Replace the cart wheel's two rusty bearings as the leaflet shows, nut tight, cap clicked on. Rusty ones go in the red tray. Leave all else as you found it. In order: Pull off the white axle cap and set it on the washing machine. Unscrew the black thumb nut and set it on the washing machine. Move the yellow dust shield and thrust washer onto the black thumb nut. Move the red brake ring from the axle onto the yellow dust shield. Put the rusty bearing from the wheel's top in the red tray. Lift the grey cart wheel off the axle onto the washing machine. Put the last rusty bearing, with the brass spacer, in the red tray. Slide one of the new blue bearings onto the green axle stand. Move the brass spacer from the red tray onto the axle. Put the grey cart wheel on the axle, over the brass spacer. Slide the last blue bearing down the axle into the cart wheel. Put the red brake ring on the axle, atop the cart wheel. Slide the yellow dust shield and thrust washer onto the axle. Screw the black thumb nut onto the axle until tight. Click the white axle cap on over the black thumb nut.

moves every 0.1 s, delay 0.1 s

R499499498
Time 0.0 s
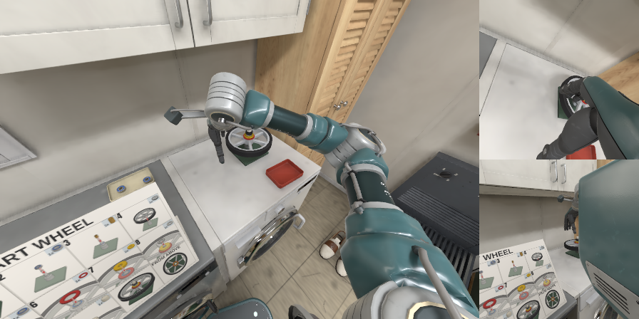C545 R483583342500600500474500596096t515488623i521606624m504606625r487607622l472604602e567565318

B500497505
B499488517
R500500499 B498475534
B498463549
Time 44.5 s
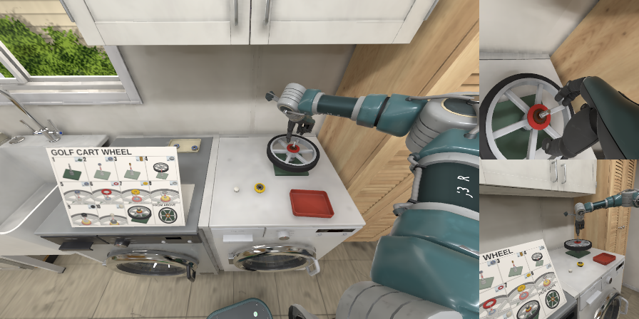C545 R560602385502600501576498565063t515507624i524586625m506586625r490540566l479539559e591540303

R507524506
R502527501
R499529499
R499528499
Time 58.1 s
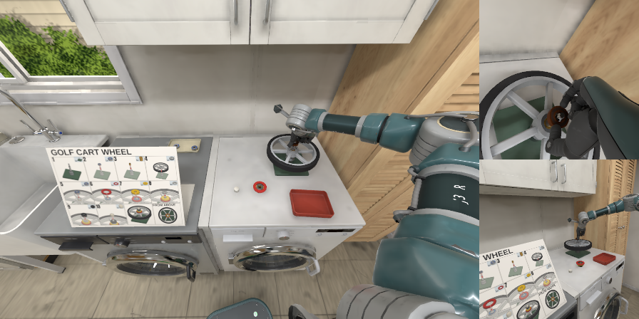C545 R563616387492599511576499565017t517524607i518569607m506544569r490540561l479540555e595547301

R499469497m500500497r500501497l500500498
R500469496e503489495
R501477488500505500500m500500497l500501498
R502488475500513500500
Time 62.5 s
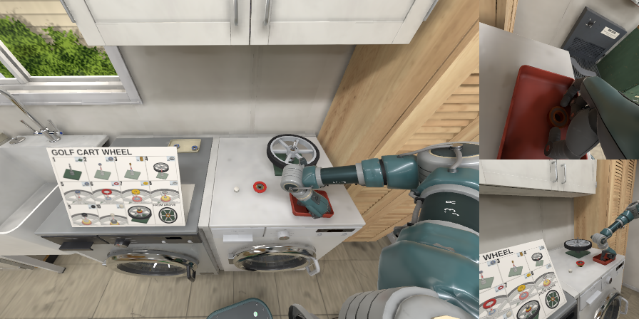C545 R571650325507599513591499458023t517520607i517573608m506545563r490543556l478542551e602559295

R499464499i500501500m500499503r500499502l500499501
R499456500m500500506r500498505l500500503
R498454506500498500500i499501499m500500506r500499504l500499504e508486489
R497455515500495500500m500500506r500497504e503485495
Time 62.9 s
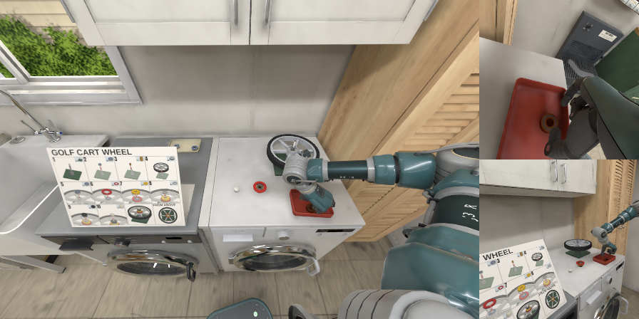C545 R571638325507599513591499458023t517520607i517573608m506544566r490542558l478541552e605556291

R495459530498488500500m500499505r500498504l501498505
R494465545497480499500t499500500m500499504l501498503
R493470555496474499500r500500502l501499503
R492472560496473499500r500500502
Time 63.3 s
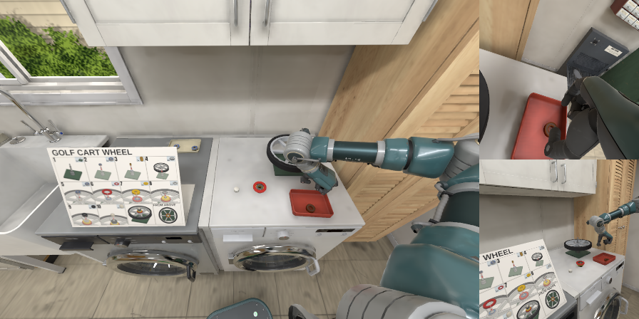C545 R569621336504599511596499474023t517520607i516574607m506543573r490540564l478539558e604550292

R492474562496473499500e482485517
R491474562497473499500l500500501e480483517
R491474562497473499500r500501501
R492474561497473499500
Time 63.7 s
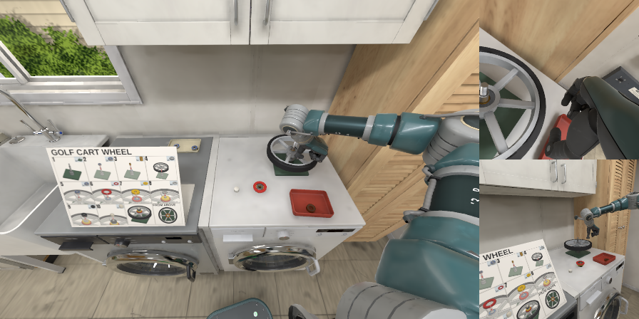C545 R566610361502600506599498511023t516520607i516574607m506543574r490540565l479539559e597544298

R493481556497475500500
R494493547498478500500
R495507532499485500500
R497518516
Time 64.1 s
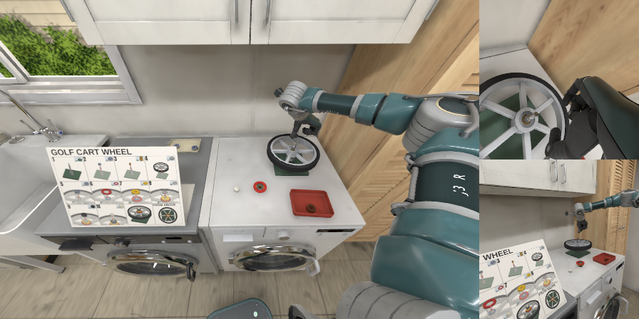C545 R564603383501600501590499544023t516520607i516574607m506543574r490540566l479539560e589540305

R499519504501498500500
R500512499
hold
hold
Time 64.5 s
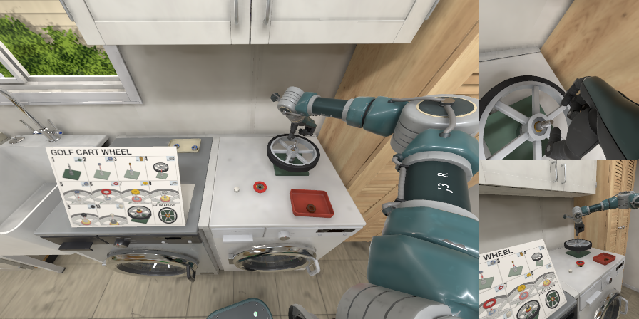C545 R563609388501600500587499550023t516520607i516574607m506543574r490540566l479539560e587543306

hold
R499499499t501500501i500501502m500500501
Rt501495508i500507510m499501512
Rt501485516i501519517m498515535
Rt499474515i505526513m499537546
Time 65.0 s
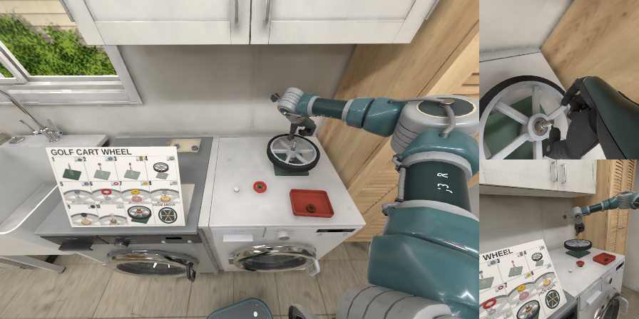C545 R563609388501600501587499550026t517519609i516577612m506543577r490540566l479539560e587543307

Rt500475508i507521505m501557536
Rt499483501i506510500m502547516
Rt499493499i503504500m501528502
hold
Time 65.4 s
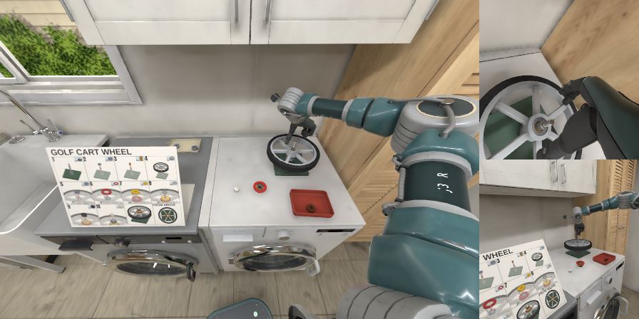C545 R563609388501600501587499550095t517490624i523604624m506596626r490540566l479539560e587543307

hold
Rm500501500
R499504498t499505501i500491501m500494500
R499512498t499510501i500485501m500488500
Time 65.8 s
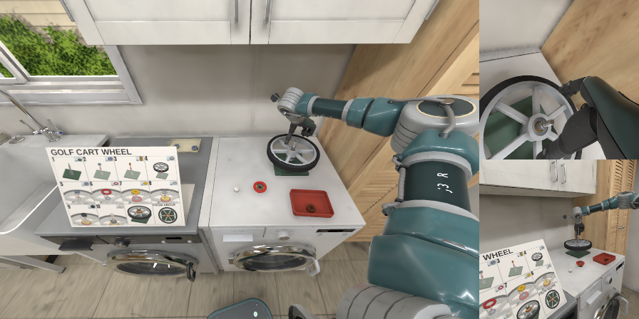C545 R563609388501600501587499550096t516488623i523605624m506606625r490540566l479539560e587543307

R499519498t500513501m500488500
R500522498t500505500i500496500m500495500
R500523498500501500500t500504500i500498500m500495500
R500523498t500502500i500497500m500498500
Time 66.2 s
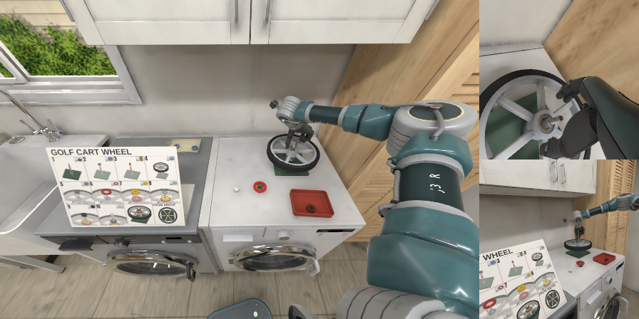C545 R563617388501600501587499550078t515500624i523592625m506594625r490540566l479539560e586546307

R499522499t500508501i500494500m500496500r500500498l500500498
R499520499t500501500i500499500m500499500r500499500l501500500
R499514499t500506500i500498500m500496500r500500499l500500499
R499507498t500498499i500503500m501500500r500500501l500500501
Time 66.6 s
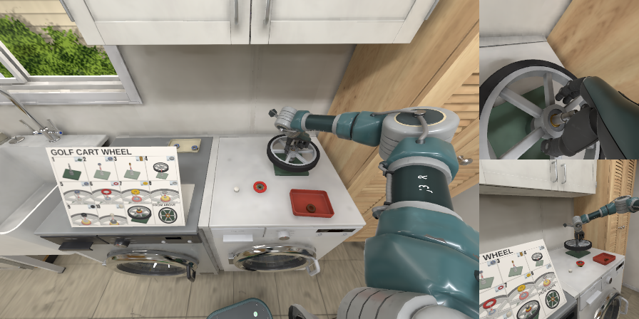C545 R564626388501600500587499549070t515505625i523588625m506591625r490540565l479539559e585549309

hold
Rm500501500
Rt500499500
Rt500506500i500495500m500495500
Rm500495500
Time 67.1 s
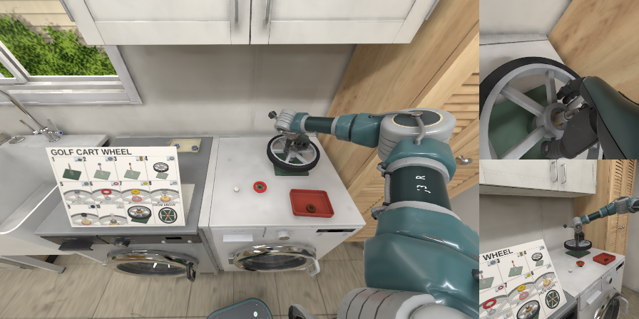C545 R563627388501600501587499549072t515503624i523590625m506590625r490540566l478539560e585550309

Rt500506500i500495500m500495500
Rt500505500i500495500m500495500
Rt500505500i500495500m500499500
Rt500504500i500495500m500501500
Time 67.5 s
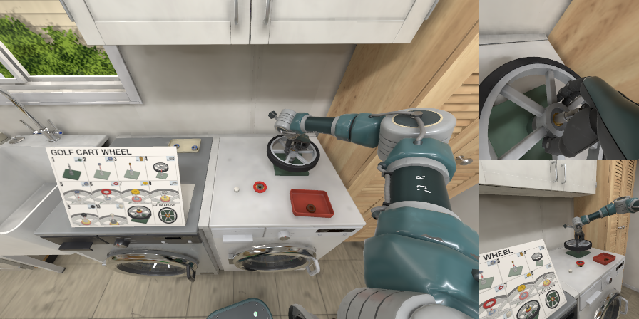C545 R563627388501600501587499549059t515510624i523584625m506585626r490540566l478539560e585550309

Rt500499500i500495500
Rt500499500
Rt500507500i500497500m500495500r500500499l501500499
Rt501516499i500494500m499492499r500500497l501500497
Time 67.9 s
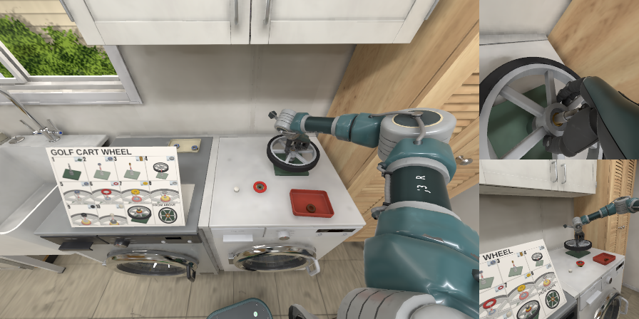C545 R563627388501600501587499549057t515511624i523581626m507586625r490540566l478539560e585550309

Rt501523497i500490499m499489498
Rt501521497i500489499r500500497l501500497
R500491499t501521496i500487498m499488498r500500497l501500497
R500478499r500500497
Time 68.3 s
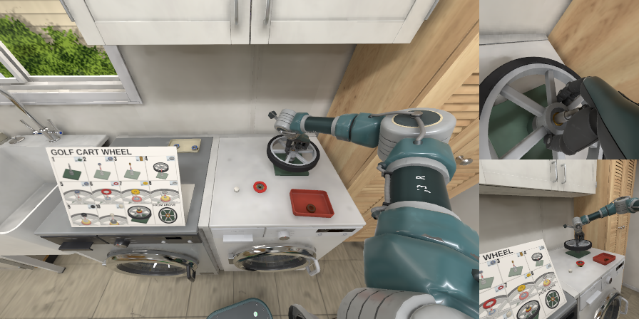C545 R563627388501600501587499549052t515515625i523581626m507583625r490540563l479539557e585550309

R499463499t501522496r500500497l500500498e503484496
R498452498r500500497l500500498
R497448498
R496449498
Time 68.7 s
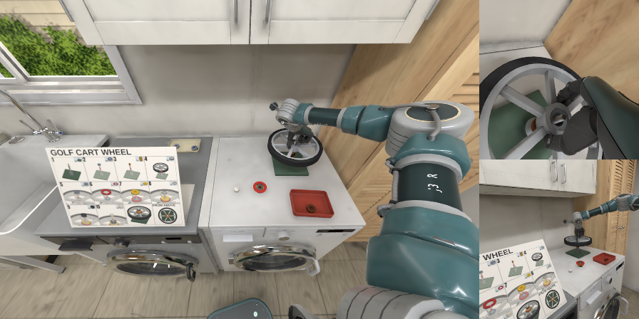C545 R563616387501600501587499549051t515515625i523579625m507583625r490540559l479539553e586545307

R484459500500496500500i500489499r500501499l500501499
R465474502500489499500
R447490503499482499500
R436501505500479500500t502522496r499501499l500501499
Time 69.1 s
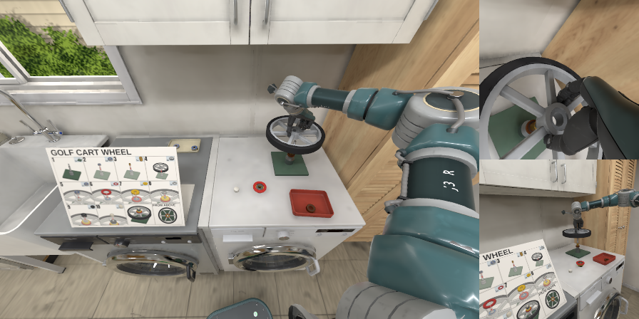C545 R557600388501600501584499554051t515515625i523579625m507582625r491540558l479540552e584539307

R433507505500478500500e472498515
R433509504500478500500
R435509504500478500500r500501499l500501499
R436513504500477500500
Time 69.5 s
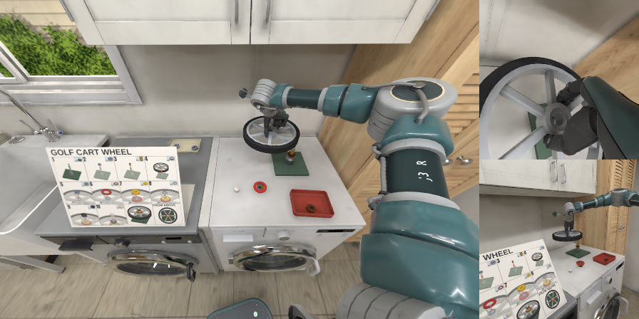C545 R531602390501600500564499577051t515515625i523579625m507582625r490541557l478541551e574538313

R443517503500479500500
R456520502500482501500
R470522501500487501500
R481523501
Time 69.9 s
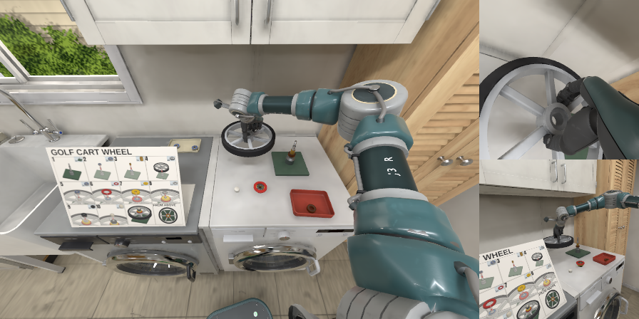C545 R508610392501600500539499592051t516515625i523579625m507582625r490542556l478542551e563542318

R487524500
R491525500
R494526499501500500500
R497527499
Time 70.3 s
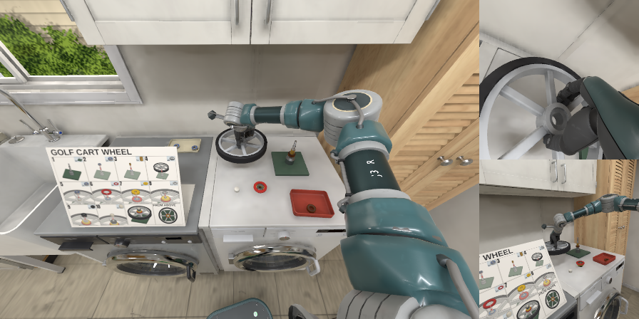C545 R502620393501600500533500594051t516515625i523579625m507582625r490542556l478542551e557547320

R499527499
R500527498
R500526498
R500526498
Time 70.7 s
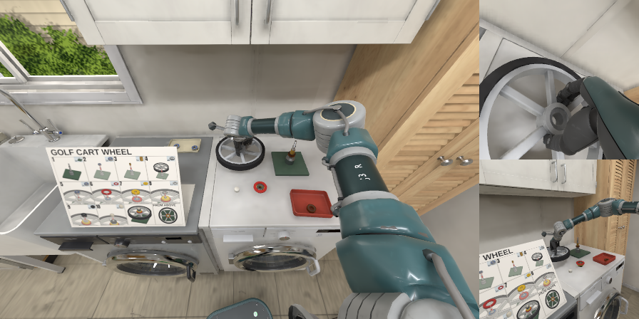C545 R501632393501600500533499594051t516515625i523579625m507582625r490542556l478542551e555553321

R500526499
R500524499
R500518498t500522496i501490499r500501500
hold
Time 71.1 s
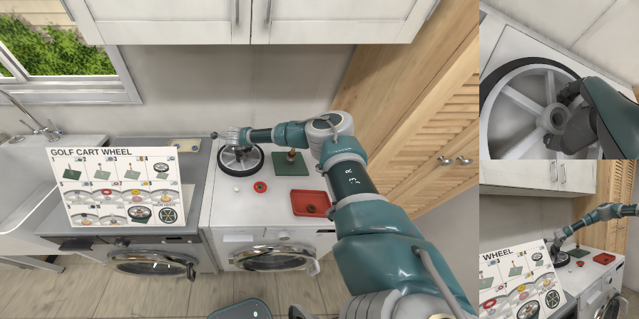C545 R502643393501600500534499594051t516515625i523579625m507582625r490542556l478542551e553560322

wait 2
R499500499t500517497i500492499m499492498
R499499499t500506500i500497500m500497500
Rt500499500i500501500m500501500
Rt500499500i500502500m500502500
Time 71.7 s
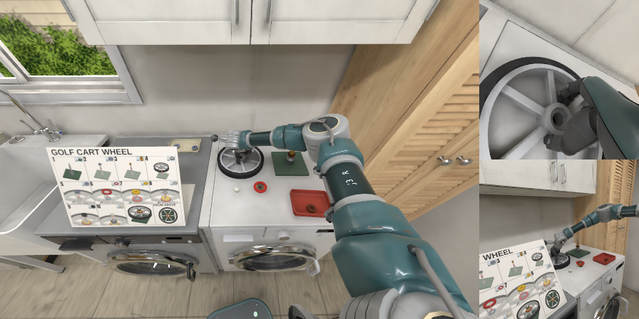C545 R502645394501600501534499594052t515514625i522579626m508583626r490543556l478542550e552561322

Rt500499500i500502500m500502500
R500496498t500498500i500503500m500503500
R500485499t500494500i501506500m499506500r500499501l500499501e501489500
R500471499i501507500m499506500r500499504l501497503e505483500
R502459498i501504500m499503500l500499504e510479498
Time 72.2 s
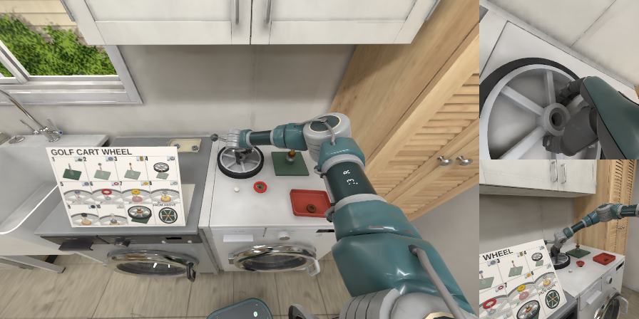C545 R502644393501600501534499594060t515510625i522584626m508587626r490542556l478542551e553559322

R508456497500501500500i501501500m499499500r500499507l500499503e515477496
R522457496500505500500m499497500l500500505
R537461495500510500500i500499500m500497500r500499505
R550467494500514499500l501500504
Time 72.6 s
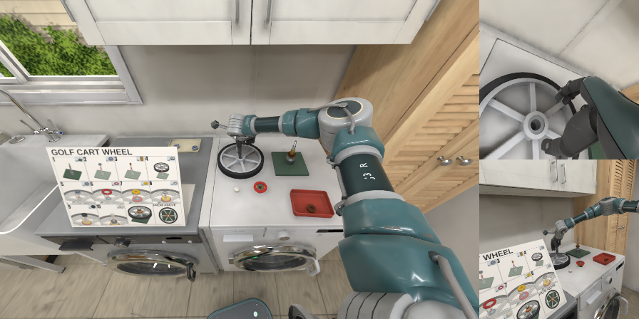C545 R506627393501600501536499593067t515506625i524587626m506589626r490541563l478539556e559550320

R557470493500515499500
R561473493500515499500
R561473493501515500500
R561473493501515500500
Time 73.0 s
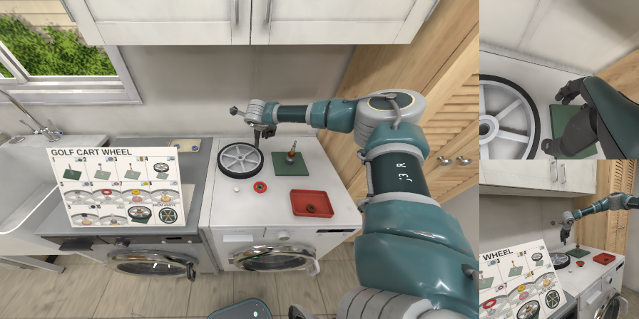C545 R528615391501600501554498584066t515506625i523587626m507587626r490540566l479539559e574544314

R559473492500515499500
R555477493500515499500
R548484494500513499500
R535500496500509499500
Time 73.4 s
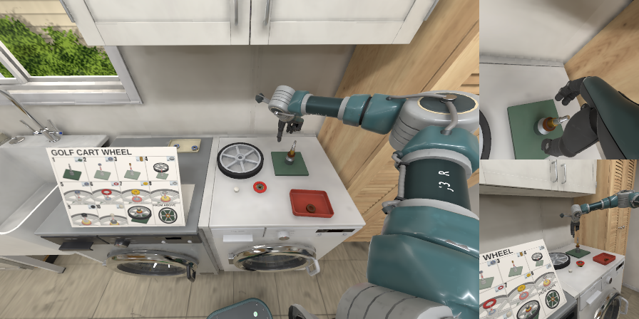C545 R552604388502600502570497571066t515506625i523587626m507587626r490540566l479539559e587541306

R520516497
R508527498500502499500e501509501
R502529499e498509503
R500530498e496510505
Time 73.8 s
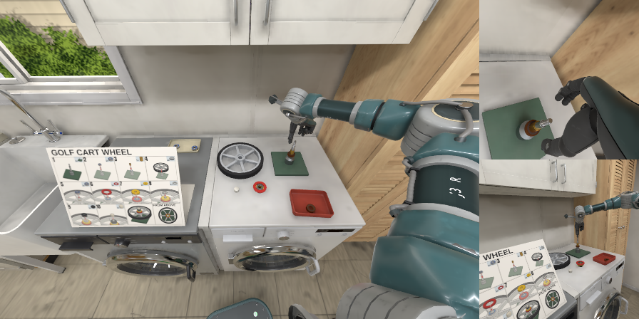C545 R562609388503600502576497565066t515506625i523587626m507587626r490540566l479539559e590544304

R499530498e496511505
R500530498e496512505
R500530499e495510505
R499529499e495512505
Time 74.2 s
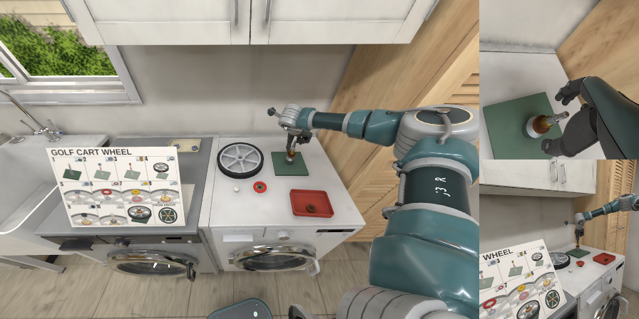C545 R563621387503600502576497564066t515506625i523587626m507587626r490540566l479539559e589547306

R499524499e496512504
R500515499e497506502
Re498501501
hold
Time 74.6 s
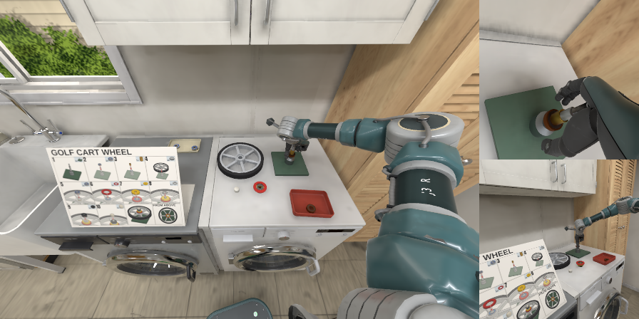C545 R563631387503600502576497565066t515506625i523587626m507587626r490540566l479539559e587551307

R499498498
R499499498t500501500i500498500m500497500
Rt500504500i500496500m500495500
Rm500495500
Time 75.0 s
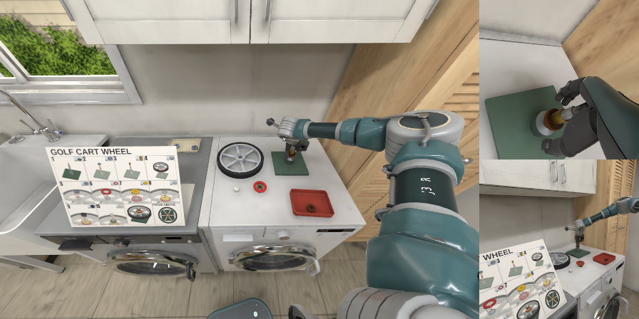C545 R563631387503600502576497565064t515507625i523586626m507586626r490540566l479539559e587550307

Rt500504500i500496500m500495500
Rt500504500i500495500m500494500
Rm500494500
Rt500504500i500495500m500494500
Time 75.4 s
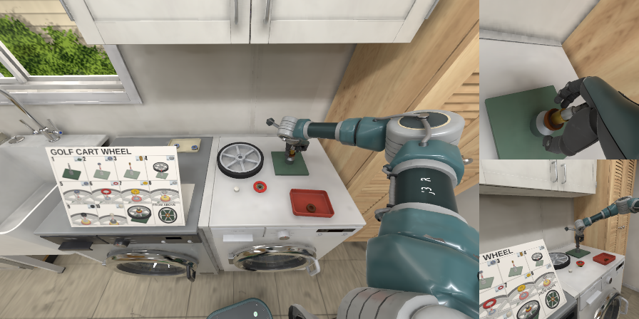C545 R563631387503600502576497565052t515512625i523580626m507578626r490540566l479539559e587550307

Rt500504500i500495500m500494500
Rt500504500i500494500m500494500
Rt500504500i500494500m500494500
Rt500505500i500494500m500494500
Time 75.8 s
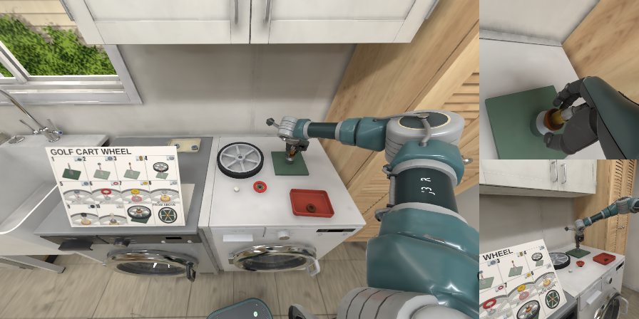C545 R563631387503600502576497565041t515516625i523573626m506571626r490540566l479539559e587550307

Rt500505500i500494500m500494500
Rt500505500i500494500m500497500
Rt500505500i500494500m500500499
Rt500503500i500499500m500500499
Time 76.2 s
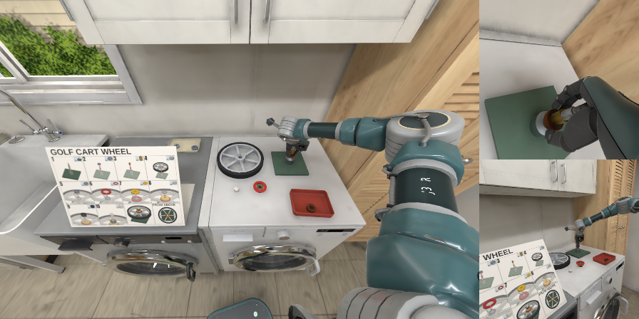C545 R563631387503600502576496565030t515521625i524567626m507567626r490540566l479539559e587550307

Rt500505499i500497499m500495499
Rt501509498i499494498m500492498r500500497l500500498
hold
R499497499m499494498r500500497l501500497
R498485498r500500497
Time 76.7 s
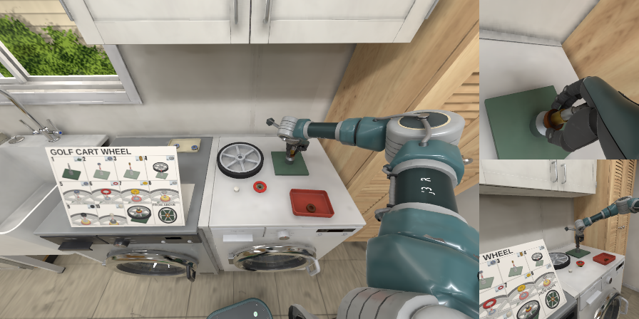C545 R563631387503600502576496565028t515523625i524566626m507566626r490540564l479539558e587550307

R498470498r500500497l501500498
R498458498t500509498m500494498r500500497l500500498
R498453498t500510498i499493498m500493498r500500497l500500498
R498451498t500511497l500500498
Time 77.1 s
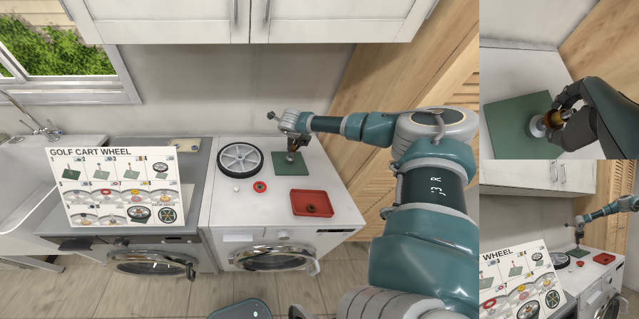C545 R563621387503600502576496565028t516523624i524566626m506566626r491540561l479540555e589547305

R498452495500501500500t500511498r500501498l500501498
R502465483500510500500l500501498
R506482468500520500500r499501498
R508503452500529500500
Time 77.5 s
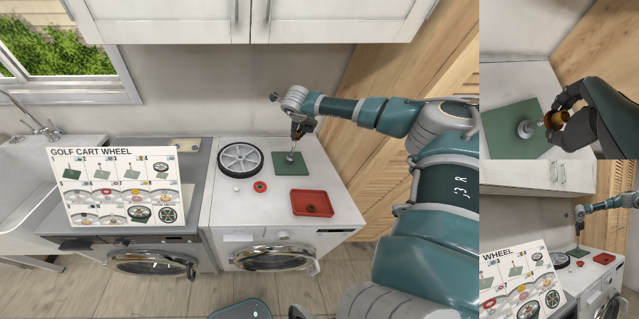C545 R563604385503600502579496561028t515523624i524566625m506565626r491541558l479540552e592541303

R509517442500535500500r499501499l500501499e510505493
R511525437500538500500e510507493
R511526437500539500500
R511527438500539500500r500502499
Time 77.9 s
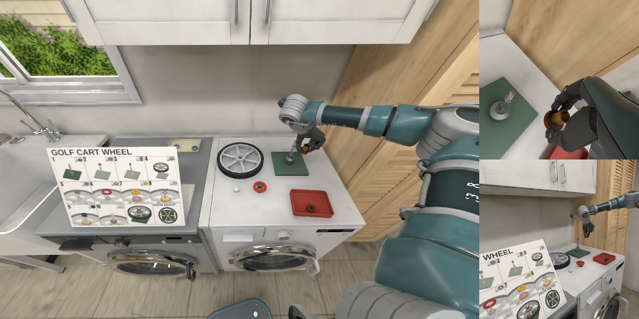C545 R566609364503600502598497520028t515522625i524566625m506565626r490541556l478541551e596543299

R510528441500538500500
R508530451499533500500
R506532463499525500500
R504534477499514500500
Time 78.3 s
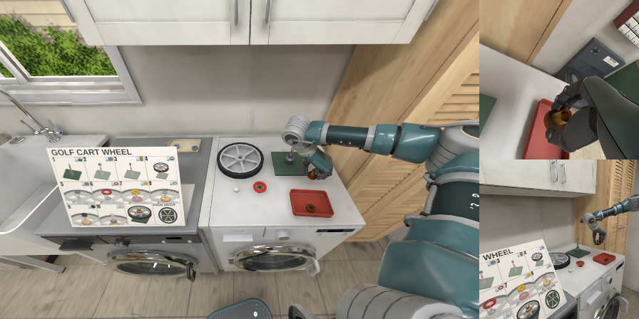C545 R570620342503600501595497470028t515523625i524566625m506565626r490543556l478542551e601549295

R502534486
R501531493
R500527496
R500516498
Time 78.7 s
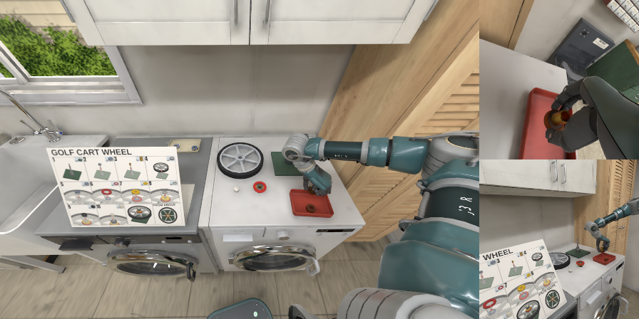C545 R572634335503600500591497459028t515523625i524566625m506565626r490543556l478542551e601554296

hold
hold
hold
R499508499e497500503
